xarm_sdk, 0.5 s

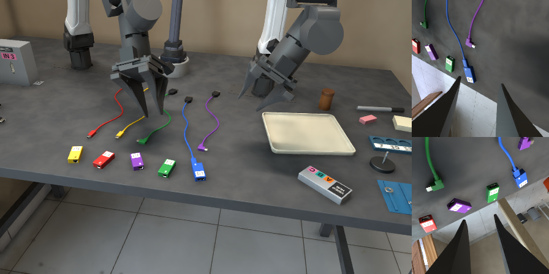R 401 92 85, 57 33 -75, -13 94 32, 32. L 353 292 120, 29 -47 -84, 1 88 -48, 44. Camera 983 344 445, -81 -18 -56, -25 97 4
right.set_servo_cartesian([400.8, 92.4, 85.3, 157.1, 35.3, 174.0])
right.set_gripper_position(358)
left.set_servo_cartesian([352.6, 291.8, 120.4, -150.0, 14.7, -172.2])
left.set_gripper_position(499)

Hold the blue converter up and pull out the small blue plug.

right.set_servo_cartesian([406.4, 162.8, 58.5, 169.8, 41.3, 197.0])
left.set_servo_cartesian([356.6, 286.8, 119.3, -152.0, 23.3, -190.9])
